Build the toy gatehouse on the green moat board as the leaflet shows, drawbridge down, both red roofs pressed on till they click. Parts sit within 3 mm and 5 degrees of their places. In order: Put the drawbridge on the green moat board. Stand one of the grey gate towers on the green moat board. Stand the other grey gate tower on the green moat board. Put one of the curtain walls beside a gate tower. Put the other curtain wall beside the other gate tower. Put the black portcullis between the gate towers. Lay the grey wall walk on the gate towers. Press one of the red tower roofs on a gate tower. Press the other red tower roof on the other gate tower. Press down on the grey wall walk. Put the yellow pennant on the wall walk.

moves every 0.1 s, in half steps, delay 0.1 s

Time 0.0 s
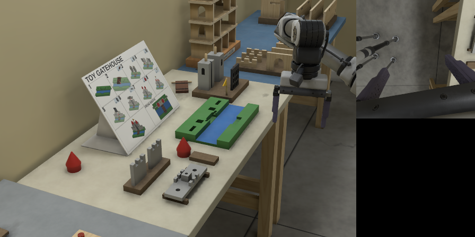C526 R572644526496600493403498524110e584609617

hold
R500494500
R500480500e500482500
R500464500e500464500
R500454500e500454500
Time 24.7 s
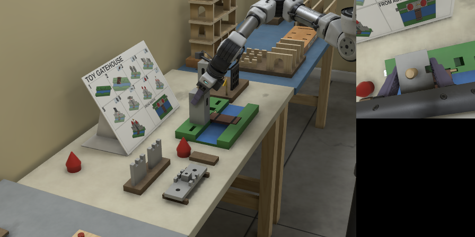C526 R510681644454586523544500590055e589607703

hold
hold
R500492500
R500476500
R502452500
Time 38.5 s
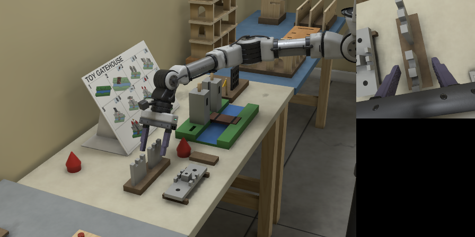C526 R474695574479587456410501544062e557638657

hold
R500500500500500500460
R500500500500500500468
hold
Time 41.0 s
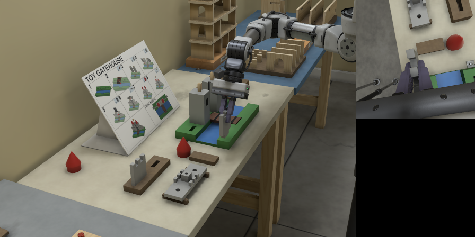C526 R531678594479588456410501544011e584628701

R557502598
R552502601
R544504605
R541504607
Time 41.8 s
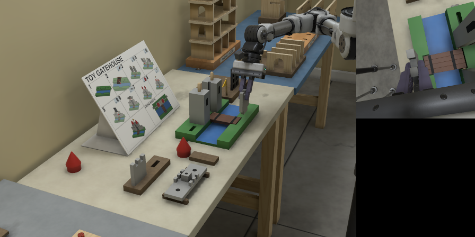C526 R551679641480588456410501544011e633632722

R503510613
R491512611
R472514605
R454514598
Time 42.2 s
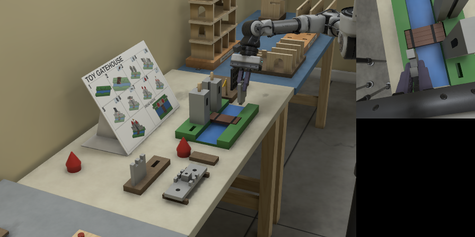C526 R551681662480588456410502544011e648635723

R433514577
R422514556500502500500
R426512531
R443508513
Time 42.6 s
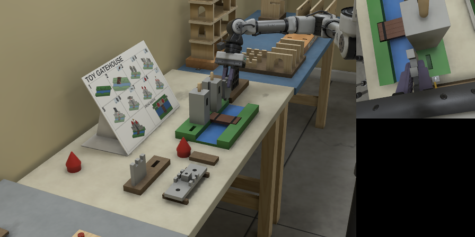C526 R538684680481588456410503544011e640636723

R468504503
hold
hold
hold
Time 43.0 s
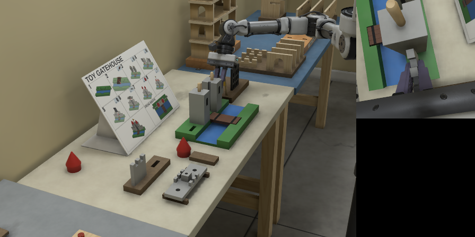C526 R531686682480588456411502545011e633637722

R497506494
R495512491
R495514493
R498514498
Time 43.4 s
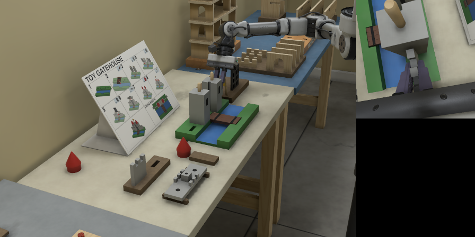C526 R530687680480588456410502545011e632637722

R500514500500500502500
R500516500
R500518500500500502500
R500516502500500502500
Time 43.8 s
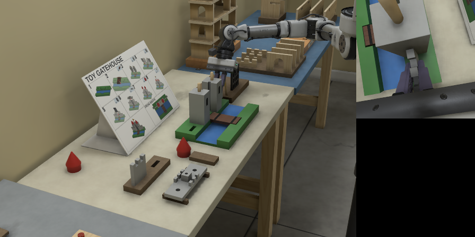C526 R530691680480588456410501544011e632639722

R500510502
hold
hold
R498500500500500500521
hold
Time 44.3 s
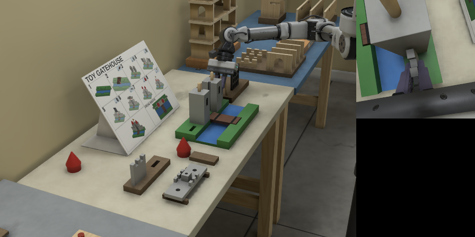C526 R530692680479588456410501544011e633640722

hold
hold
hold
hold
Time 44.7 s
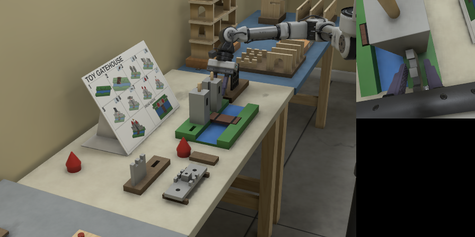C526 R530692680479588456410501544032e632640722

R500498500
R500484500
R502464500
R502438498
R500416498
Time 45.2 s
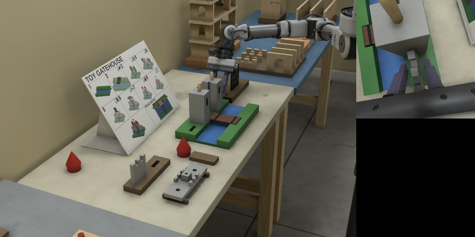C526 R530689680479587456410501544032e632638722

R500402498
R500398498
R500400498
R500410498
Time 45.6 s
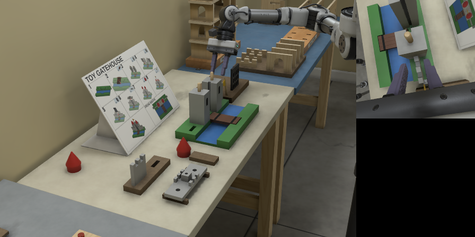C526 R530671680479588457411501545032e632628723

R500430500
R500452500
R500476500
hold
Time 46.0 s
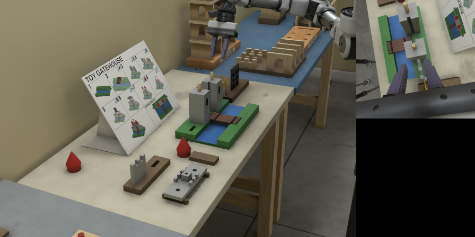C526 R530653680479588456411501545032e630620722

hold
hold
B500501500
B499504500
B498509500
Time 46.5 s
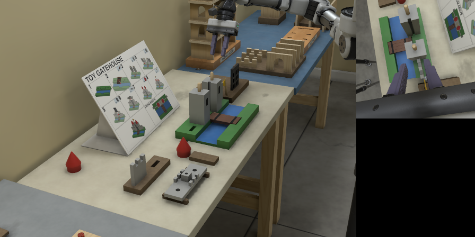C526 R530652680479587456411501545032e630620722

R500500498 B497514500
B496519500
B495523500
B495527500
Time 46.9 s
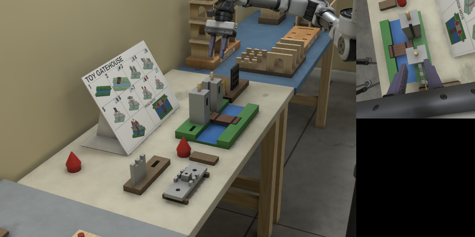C526 R527652675479587456411501545032e627620717

B494530500
B493533500
B493536500
B492539500
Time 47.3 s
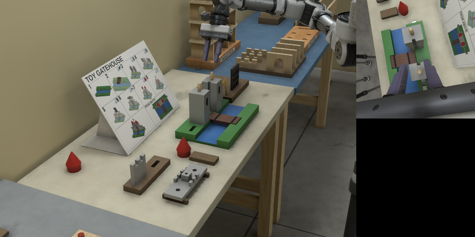C526 R522652663479587456411501545032e622620705

B492541499
B491542499
B491543500
B491543500
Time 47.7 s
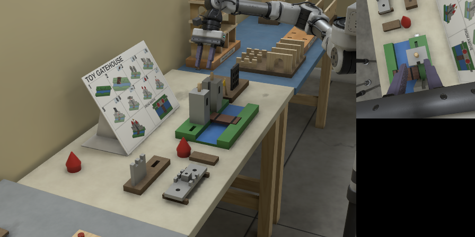C526 R514652648479588456411501545032e614620689

B492543500
B492543500
B491542500
B491540500
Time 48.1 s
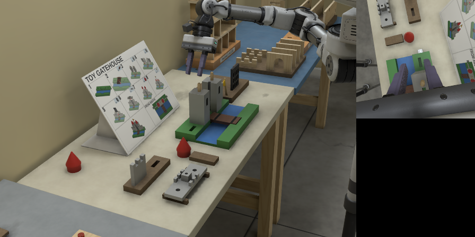C526 R505652630479588456411501545032e605620672

B492537500
B493535500
B494532500
B495528500
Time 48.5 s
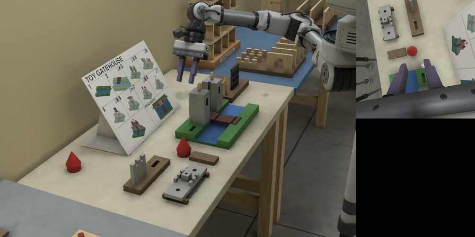C526 R498652615479588456411501545032e598620657

B495524500
B496520500
B497516500
B497512500
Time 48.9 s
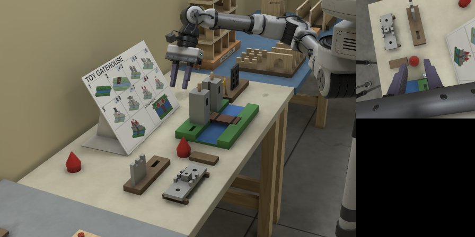C526 R493652605479588456411501545032e593620647

B498507500
hold
hold
R492506489
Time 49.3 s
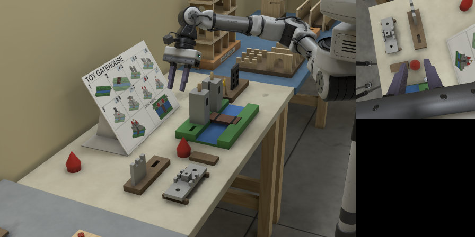C526 R491652602479588457411501545032e592620644

R484512472
R472522452
R462528439
R457536428
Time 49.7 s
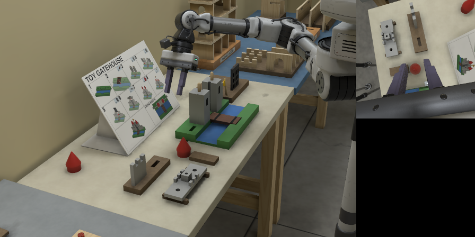C526 R488655596479588456411501545032e588620643

R453540420
R451542416
R451542418
R451544420
